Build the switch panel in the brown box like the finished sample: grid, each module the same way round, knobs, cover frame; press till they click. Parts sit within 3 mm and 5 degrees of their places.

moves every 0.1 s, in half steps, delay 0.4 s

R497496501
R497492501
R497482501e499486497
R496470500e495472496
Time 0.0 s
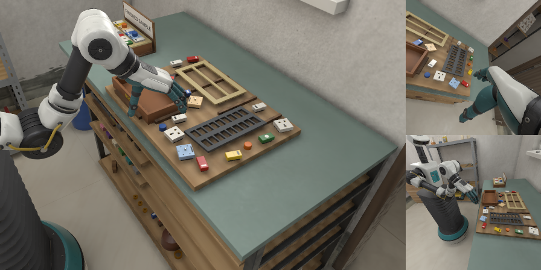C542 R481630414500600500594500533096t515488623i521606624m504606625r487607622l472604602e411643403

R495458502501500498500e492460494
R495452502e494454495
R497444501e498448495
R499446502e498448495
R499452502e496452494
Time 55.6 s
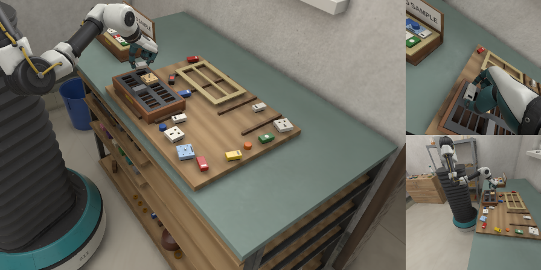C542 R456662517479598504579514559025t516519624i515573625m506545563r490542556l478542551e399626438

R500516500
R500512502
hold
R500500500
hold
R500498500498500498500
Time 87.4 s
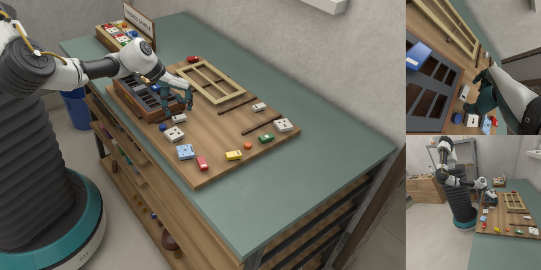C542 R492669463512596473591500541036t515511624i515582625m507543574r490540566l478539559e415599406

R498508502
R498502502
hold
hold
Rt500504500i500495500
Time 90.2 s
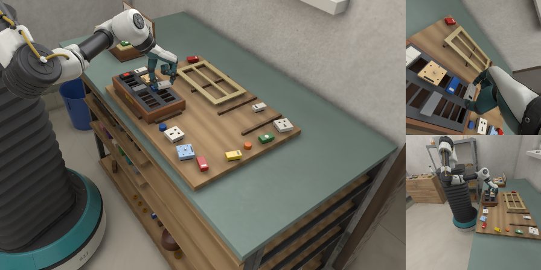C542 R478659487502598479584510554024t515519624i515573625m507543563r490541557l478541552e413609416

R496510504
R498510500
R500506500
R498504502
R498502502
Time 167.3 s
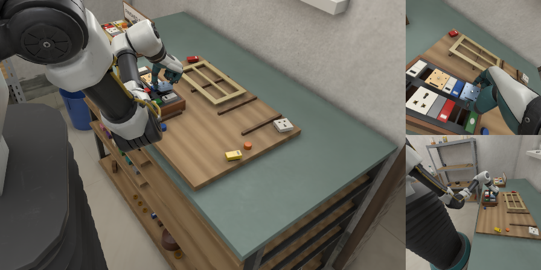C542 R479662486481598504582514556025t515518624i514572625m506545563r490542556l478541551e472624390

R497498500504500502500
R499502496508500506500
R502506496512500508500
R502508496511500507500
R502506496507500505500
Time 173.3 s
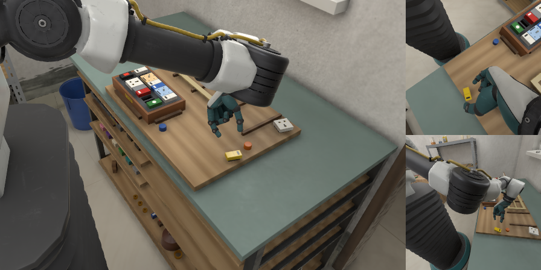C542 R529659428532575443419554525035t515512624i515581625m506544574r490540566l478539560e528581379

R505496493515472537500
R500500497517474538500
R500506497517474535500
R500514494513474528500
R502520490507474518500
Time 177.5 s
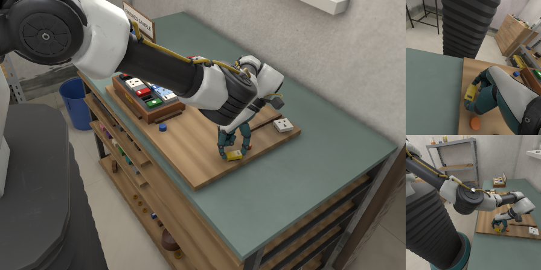C542 R533676424508596472404500473026t515518624i515574625m506544573r490540565l479539559e517597385

R496426501502504499500i502480495m500500497r500501497l500500498
R478416521502512499500
R452422551504520499500m500500497r500501498l500501498
R431446579506530498500
R421472596506542498500
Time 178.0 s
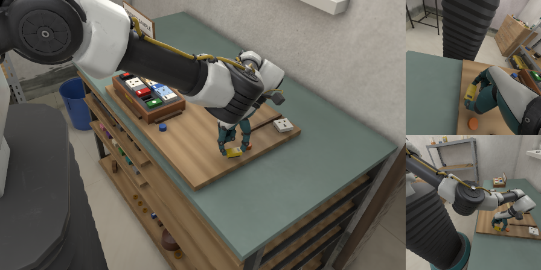C542 R532671424508596472404500473024t515519624i515574625m506544568r490540560l479539554e521593382

R418492598506548498500t501520495m500501498r500501499l500501499
R423498594505552496500
R429498586505554496500
R434498577505554496500t501520496r499501499l500501499
R439498570503554495500
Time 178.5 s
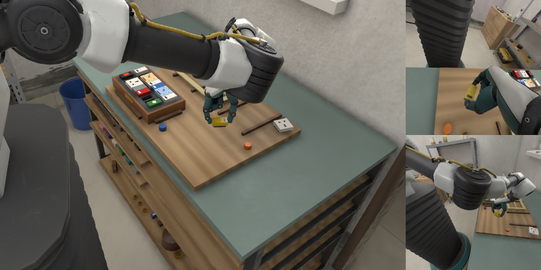C542 R520656440504596474400503496024t515519624i515573625m506544564r490541558l479540552e526583384

R446498564503552495500
R453498558505550496500
R456498553502548496500
R458498549502548496500
R461498546502548496500
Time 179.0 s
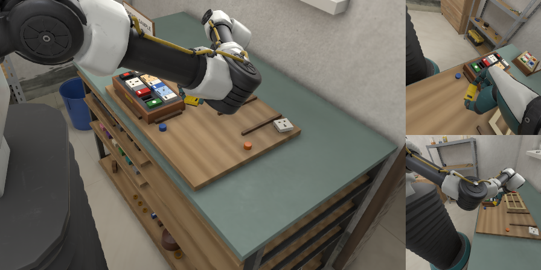C542 R501656462496597476410506543025t515519624i515573625m506545563r490542556l478542551e518593388

R461498544502548496500
R461498544502550496500
R461498544502550496500
R462498542499550496500
R462498542499552496500
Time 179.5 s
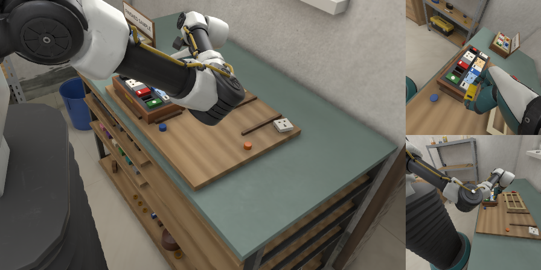C542 R489656477489598481439509578025t515519624i515573625m506545563r490542556l478542551e511602389

R464498541499552496500
R465498540499552496500
R465498540499552496500
R464498538497554497500
R464500538497558497500
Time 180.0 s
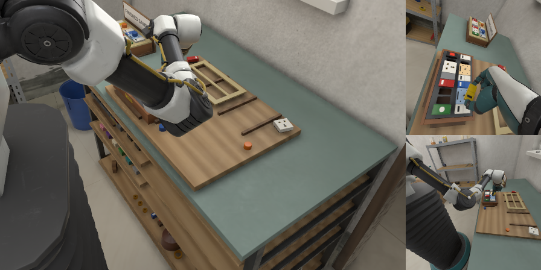C542 R479656490484598487481510598025t515519624i515573625m506545563r490542556l478542551e496613392

R463500539497560497500
R463500539497560497500
R466500537497558497500
R469502531497556497500t500520495r500501500
R472504526499548498500
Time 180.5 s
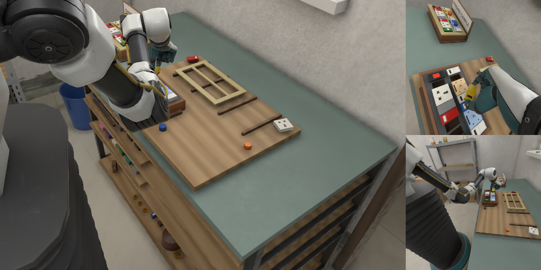C542 R470656501481598494532512594025t515519624i515573625m506545563r490542556l478542551e473618401

R478506521499538498500
R486506512499526498500
R493506504500514500500
R497510500
R499510498
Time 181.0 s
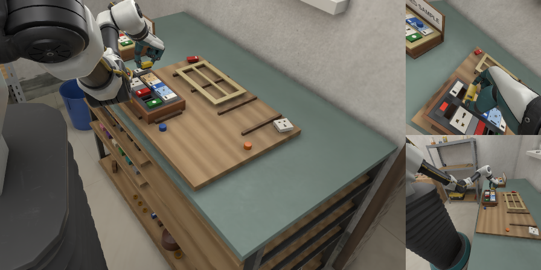C542 R461657512481598502574513566025t514519624i515574625m506545563r490543556l478542550e453612413

R497510497
R497508497
R500506497
hold
R500498497
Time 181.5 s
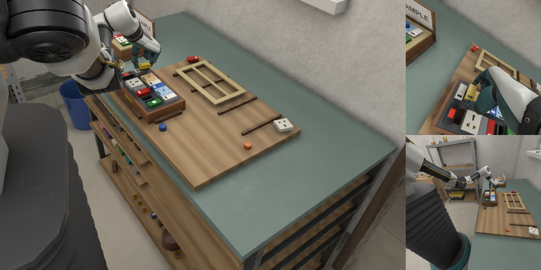C542 R460660514481598504582514555025t514519624i515574625m506545563r490543556l478542550e449608417

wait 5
R500496497
hold
hold
hold
R500496494
R501500492
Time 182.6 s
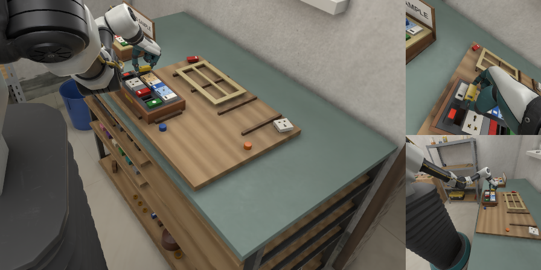C542 R460662514481598504582514556025t514519624i515574625m506545563r490543556l478542550e449608417

R499504493t503520496
R499504496
R497502500
hold
R496496501503500500500
R499498498504500502500
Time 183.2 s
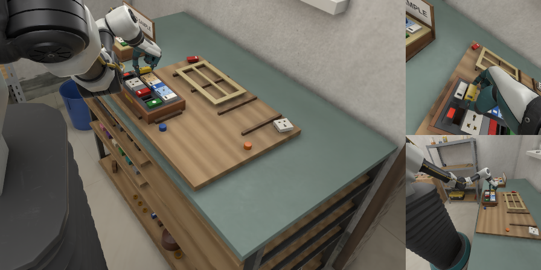C542 R460664513481598504582514556025t515519624i515573625m506545563r490543556l478542550e449609416

R499502496507500505500
R502504493512500508500
R503504495511500507500
R502504496507500505500
R500502497507500505500
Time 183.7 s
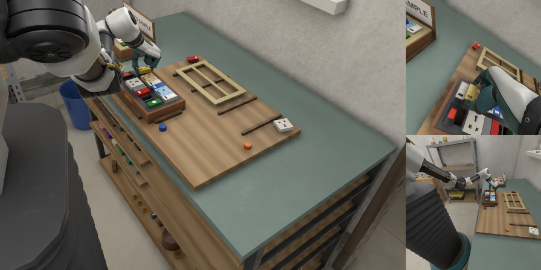C542 R460664513480598506582513556025t515519624i515573625m506545563r490543556l478542550e449609416

R502502496508500506500
hold
hold
Rt500521496i503481496
hold
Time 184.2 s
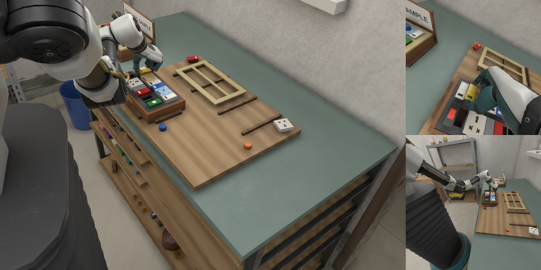C542 R460666513475596514581513557025t515519624i515573625m506545563r490543556l478542550e452613411

R499496498500500500500
hold
hold
hold
Rt502518496i502484496
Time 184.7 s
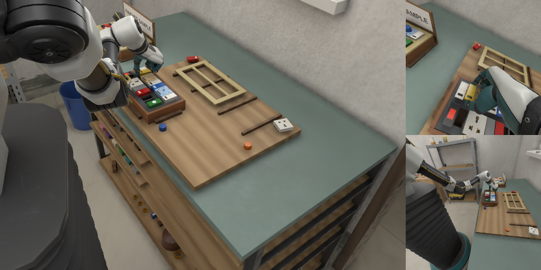C542 R460666513473595515581514557025t514519624i516573625m506545563r490543556l478542550e453614410

Rt501507499i501493499
Rt500499500i500501500
Rt500497500i500503500
Rt500496500i500505500
hold
